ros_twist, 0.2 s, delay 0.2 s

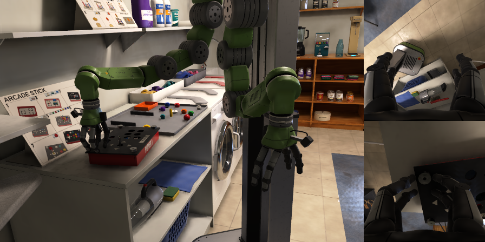R 589 25 72, 1 0 -100, -51 -86 0, 33, tips 19 -24 147, 18 25 147, -18 23 146, -18 -24 146. L 86 440 75, 0 0 -100, 92 39 0, 126, tips 18 74 147, 18 -74 147, -18 -74 147, -18 74 147. Base. Camera 498 1123 477, -20 -93 -29, -97 23 -5

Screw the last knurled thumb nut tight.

right_twist: {linear: {x: 0.003, y: -0.034, z: 0.000}, angular: {x: 0.03, y: 0.04, z: 1.98}}
right_gripper: {position: 0.033}
right_thumb: {thumb_x: 0.000, thumb_y: 0.000, thumb_z: 0.000}
right_index: {index_x: 0.000, index_y: 0.000, index_z: 0.000}
right_middle: {middle_x: 0.000, middle_y: 0.000, middle_z: 0.000}
right_ring: {ring_x: 0.000, ring_y: 0.000, ring_z: 0.000}
left_twist: {linear: {x: 0.000, y: 0.000, z: 0.000}, angular: {x: 0.00, y: 0.00, z: 0.00}}
left_gripper: {position: 0.126}
left_thumb: {thumb_x: 0.000, thumb_y: 0.000, thumb_z: 0.000}
left_index: {index_x: 0.000, index_y: 0.000, index_z: 0.000}
left_middle: {middle_x: 0.000, middle_y: 0.000, middle_z: 0.000}
left_ring: {ring_x: 0.000, ring_y: 0.000, ring_z: 0.000}
cmd_vel: {linear: {x: 0.000, y: 0.000}, angular: {z: 0.00}}
